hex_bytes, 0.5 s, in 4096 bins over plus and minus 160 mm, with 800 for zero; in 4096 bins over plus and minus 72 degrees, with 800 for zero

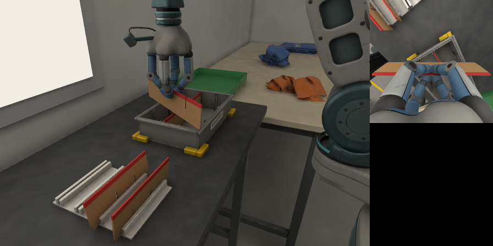R -37 208 604, 0 100 0, 22 0 98, 3, tips 0 -11 156, 11 0 156, 0 11 156, -11 0 156. Camera 357, 0 44 90, 100 1 0

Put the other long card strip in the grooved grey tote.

635B5E8338007FFC09FFF800800800800800800800800800800800800
